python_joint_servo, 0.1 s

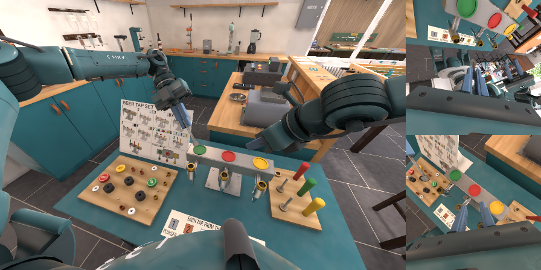R joints 138 40 -126 130 -88 41 -137, 410 -75 330, 41 38 -83, 71 -71 3, 29. L joints 114 38 -117 80 -23 88 -144, 438 134 348, -48 -55 -69, 22 -83 51, 7. Torso joints 453. Base. Head 11 40. Camera 113 16 591, 75 15 -64, 19 -98 0
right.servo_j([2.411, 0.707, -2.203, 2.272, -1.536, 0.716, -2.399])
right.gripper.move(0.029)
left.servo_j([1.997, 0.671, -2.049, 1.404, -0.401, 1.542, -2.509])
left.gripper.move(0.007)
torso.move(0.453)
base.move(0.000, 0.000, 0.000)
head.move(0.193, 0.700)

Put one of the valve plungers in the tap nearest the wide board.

right.servo_j([2.336, 0.776, -2.176, 2.219, -1.410, 0.912, -2.546])
left.servo_j([2.050, 0.657, -2.068, 1.475, -0.483, 1.502, -2.491])
left.gripper.move(0.000)
